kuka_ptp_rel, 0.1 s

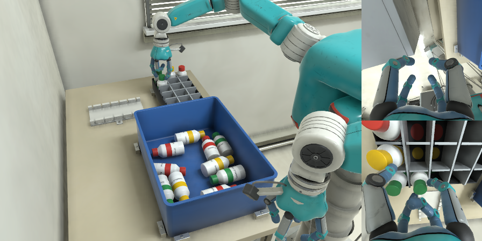R joints 108 108 -131 78 -61 67 125, 346 -684 112, 10 6 -99, 83 54 12, 36, tips 0 -66 121, 23 0 127, 0 -17 79, -22 0 126. L joints 116 45 -101 89 -61 77 -15, 483 123 200, -1 1 -100, 27 -96 -1, 43, tips 0 28 123, 28 0 123, 0 -28 123, -28 0 123. Torso joints 389. Base. Camera 818 296 693, -40 -69 -60, -86 50 -1

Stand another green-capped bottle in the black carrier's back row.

R: PTP_REL {A1 1.68, A2 0.83, A3 2.84, A4 -0.52, A5 -1.81, A6 4.39, A7 0.87}
R: GRIP(48.0)
R: SET_thumb({thumb_x 0.0, thumb_y -1.0, thumb_z 0.2})
L: PTP_REL {A1 -0.07, A2 -0.09, A3 -0.01, A4 -0.20, A5 0.01, A6 0.04, A7 -0.12}
L: GRIP(42.3)
